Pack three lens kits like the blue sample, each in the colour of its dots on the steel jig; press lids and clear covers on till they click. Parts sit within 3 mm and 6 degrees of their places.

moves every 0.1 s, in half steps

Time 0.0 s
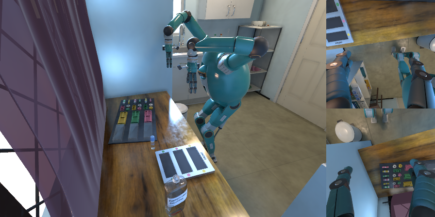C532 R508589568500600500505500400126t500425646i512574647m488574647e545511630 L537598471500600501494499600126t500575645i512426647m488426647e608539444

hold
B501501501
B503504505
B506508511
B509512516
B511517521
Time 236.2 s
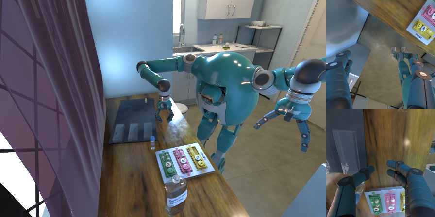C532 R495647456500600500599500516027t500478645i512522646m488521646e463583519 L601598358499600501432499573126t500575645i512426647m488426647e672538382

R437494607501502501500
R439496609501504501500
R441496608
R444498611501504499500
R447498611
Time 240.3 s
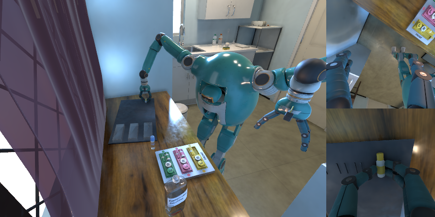C532 R456666556500600501600500508014t500485645i512516647m488516646e494546577 L601598358500600501432499573126t500575645i512426647m488426647e672538382

R500478500m500493498
R501456496i500492497e528480514
R508452475
R517460448
R526470416499498501500
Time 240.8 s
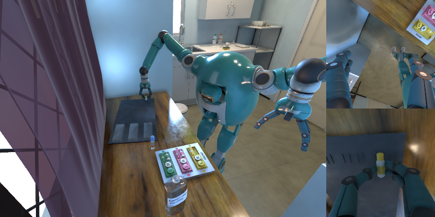C532 R458656550500600501600500508014t500485645i512516646m488516646e499542579 L601598358500600501432499573126t500575645i512426647m488426647e672538382

R532476392497496503500
R538482382497496500500
R541486379497496500500
R544488378497496503500
R545492380
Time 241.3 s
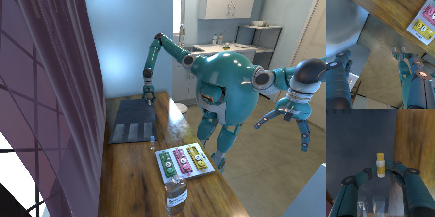C532 R468651518497600499599503511014t500485645i512516646m488516646e491548575 L601598358500600501432499573126t500575645i512426647m488426647e672538382

R548494382497498500500
R551494382496496502500
R552494383496496502500e430572428
R554496385496498502500
R558498386497498500500
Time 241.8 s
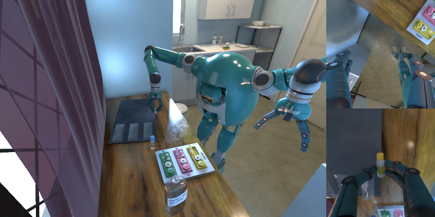C532 R482650485495600496599506514014t500485645i512516646m488516646e472568557 L601598358500600501432499573126t500575645i512426647m488426647e672539382

R560498387496496502500
R563500387
R567500388496496502500e477556360
R570502391e493544357
R570504394497496500500e508538358
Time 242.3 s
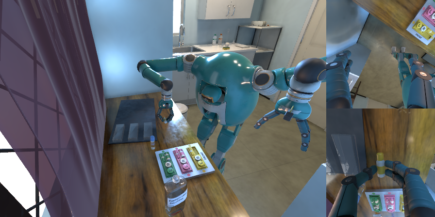C532 R500649454493600493598508516014t500485645i512516646m488516646e463585521 L601598358500600500432499573126t500575645i512426647m488426647e672538382

R573506396497496500500e521538361
R576504396496496502500e533530366
R579506399496496502500m500492497e545522371
R580508400496496502500
R582510402496496502500
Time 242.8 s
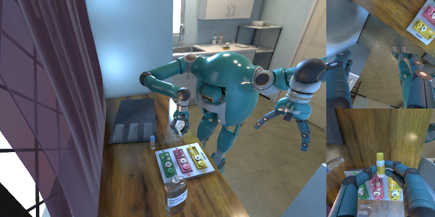C532 R521651425493599490598509520014t500485645i512516646m488516646e473592484 L601598358500600501432499573126t500575645i512426647m488426647e672538382

R579512405496496502500
R574518413
R565522427497498500500
R541524454496498502500
R519522479497498500500
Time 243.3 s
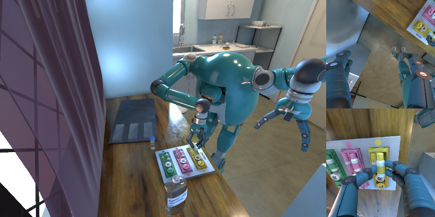C532 R539656404491599489597511522014t500485645i512516646m488516646e490597463 L601598357500600501432499573126t500575645i512426647m488426647e672538382

R505514494
R501506499
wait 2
R500500500
hold
R500502500
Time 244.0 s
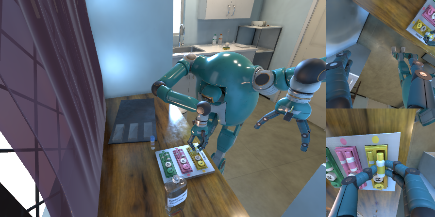C532 R540658403492599488597511522014t500485645i512516646m488516646e491598462 L601598358500600501432499573126t500575645i512426647m488426647e672538382

R499510499
R499516499500498500500
R499512501
R499504504501500501500
R499504501510500504500
